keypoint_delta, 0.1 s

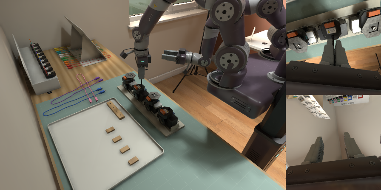R 129 465 971, -95 1 31, -31 1 -95, 50. L -8 499 792, 0 100 0, -17 0 99, 8. Base. Camera 657, 0 62 79, 100 0 0

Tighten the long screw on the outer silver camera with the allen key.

R500500500 L500481500500500493499500509 B500500500
